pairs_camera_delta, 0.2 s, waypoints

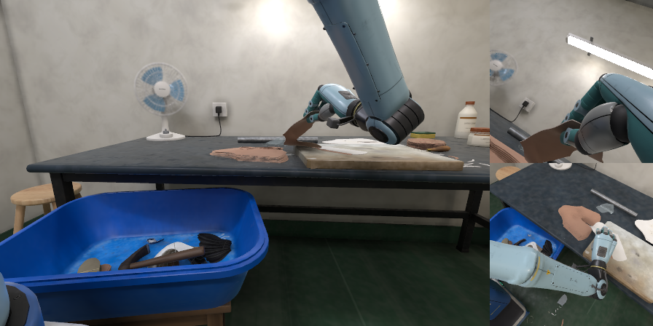R 196 -141 689, -27 26 93, -15 -96 23, 0, tips 17 49 149, 25 60 150, 4 61 149, -15 58 145, -33 60 130. Camera 865, -1 -97 -23

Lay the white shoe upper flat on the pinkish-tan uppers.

position x=-31 y=-18 z=+45 rotation rx=-0.9 ry=-4.7 rz=-1.8 grip=+1 thumb thumb_x=+7 thumb_y=+45 thumb_z=-24 index index_x=-3 index_y=-24 index_z=-11 middle middle_x=+1 middle_y=-12 middle_z=-7 ring ring_x=+0 ring_y=+0 ring_z=+0 little little_x=+0 little_y=+0 little_z=+0
